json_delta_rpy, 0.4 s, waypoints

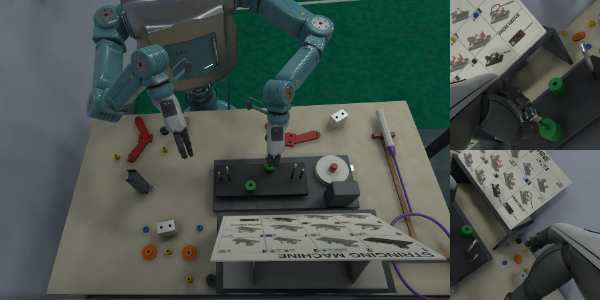R 556 -110 318, 0 0 -100, 100 0 0, 96, tips 15 -12 123, 21 106 124, 4 106 125. L 633 135 168, 0 -2 -100, -96 28 -1, 11, tips 15 -34 124, 23 -59 125, 7 -60 125. Base. Camera 990 -58 972, -47 6 -88, 29 95 -9

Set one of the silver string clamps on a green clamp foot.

{"right": {"position": {"x": -0.1, "y": -0.2, "z": 0.4}, "rotation": {"roll": 0.0, "pitch": -0.1, "yaw": 0.0}}, "left": {"position": {"x": 0.0, "y": -1.0, "z": -5.4}, "grip": 0.00, "thumb": {"thumb_x": 3.2, "thumb_y": -18.7, "thumb_z": -6.9}, "index": {"index_x": -1.9, "index_y": 11.5, "index_z": -4.3}, "middle": {"middle_x": -1.0, "middle_y": 8.1, "middle_z": -4.1}}, "base": {"forward": 0.0, "left": 0.3, "turn_left": 0.0}}
